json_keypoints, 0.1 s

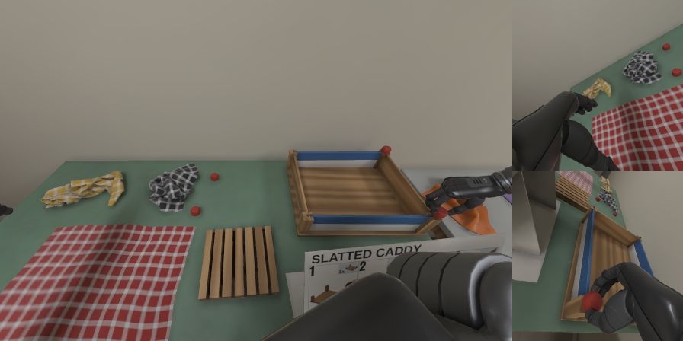R 112 -681 138, 0 0 -100, 71 71 0, 27, tips 15 25 124, 24 67 126, 6 67 125, -10 43 56, -22 41 51. L 398 337 315, 1 0 -100, -98 17 -1, 96, tips 15 12 123, 21 -106 124, 4 -106 125, -13 -107 122, -28 -104 102. Base. Head -25 45. Camera 62 -36 627, 64 -30 -71, -42 -91 0
{"right": {"points": [111.9, -681.5, 258.2, 95.6, -697.9, 138.1, 128.9, -664.8, 138.2], "thumb": [14.8, 25.2, 124.4], "index": [23.8, 67.1, 125.6], "middle": [6.0, 67.1, 124.8], "ring": [-10.0, 43.2, 55.7], "little": [-21.7, 41.4, 51.0]}, "left": {"points": [397.7, 336.4, 434.6, 341.4, 346.8, 314.3, 455.6, 326.6, 314.9], "thumb": [15.1, 12.0, 123.1], "index": [21.1, -105.7, 124.2], "middle": [4.0, -106.2, 125.3], "ring": [-12.5, -106.9, 121.6], "little": [-28.1, -104.4, 102.2]}, "base": [0.0, 0.0, 0.000], "head": [-0.438, 0.784]}

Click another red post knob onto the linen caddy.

{"right": {"points": [111.3, -681.5, 256.1, 100.3, -692.6, 136.0, 123.0, -670.1, 136.1], "thumb": [18.0, 55.6, 114.2], "index": [21.6, 49.8, 120.1], "middle": [5.7, 52.8, 118.9], "ring": [-10.3, 42.6, 55.8], "little": [-21.3, 41.4, 51.0]}, "left": {"points": [397.7, 336.4, 434.6, 341.3, 346.8, 314.3, 455.5, 326.5, 314.9]}, "base": [0.1, 0.1, 0.000]}
